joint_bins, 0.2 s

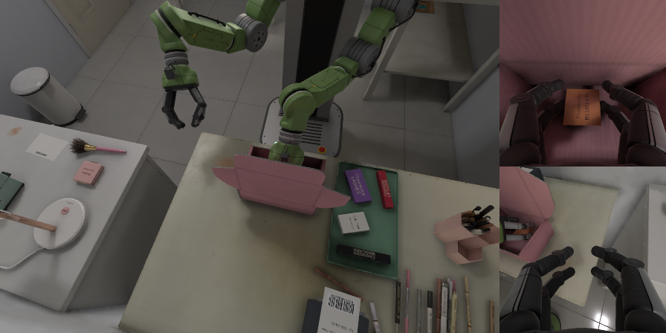R joints 34 -23 59 93 74 -114 90, 527 -320 154, 72 23 -66, 31 -95 0, 26, tips 18 -21 147, 18 21 146, -18 21 146, -18 -21 146. L joints -31 2 36 70 0 -78 142, 637 -41 31, 72 -4 -69, -6 -100 0, 56, tips 18 36 146, 18 -36 146, -18 -34 146, -18 34 147. Torso joints 590. Base. Camera 888 -16 691, -43 -17 -89, -22 97 -8

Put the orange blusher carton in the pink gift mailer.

128 128 128 128 128 128 128 53 128 128 128 128 128 128 128 128 128 128 128 128 128 128 128 128 128 127 128 168 128 136 128 128 120 128 128 116 129 128 140 129 128 128 128 128
